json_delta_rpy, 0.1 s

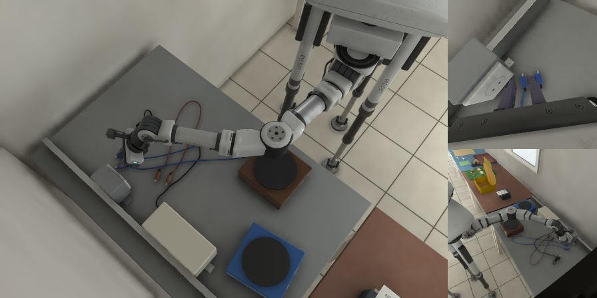R 724 -617 62, 29 -51 -81, -87 -48 0, 26. Base. Camera 1055 -128 1247, -37 -14 -92, -34 94 -1

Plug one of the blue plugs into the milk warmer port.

{"arm": {"position": {"x": 0.7, "y": -0.6, "z": -2.4}, "grip": 0.29}}
